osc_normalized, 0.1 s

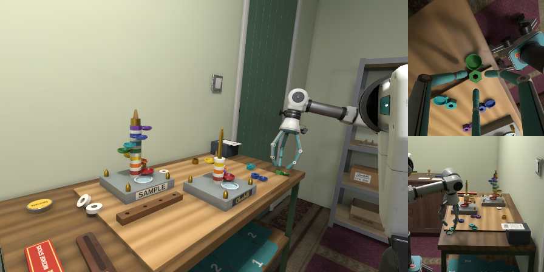R 350 -387 50, 4 26 -97, -40 89 22, 43, tips 0 -29 200, 24 14 200, -24 14 200. Base. Camera 153 497 310, 55 -81 -18, -82 -57 7

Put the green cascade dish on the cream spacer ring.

[0.004, 0.004, -0.023, -0.006, 0.002, 0.000, 0.50, 0.000, 0.000, 0.000, 0.000, 0.000, 0.000, 0.000, 0.000, 0.000, 0.000, 0.000, 0.000]
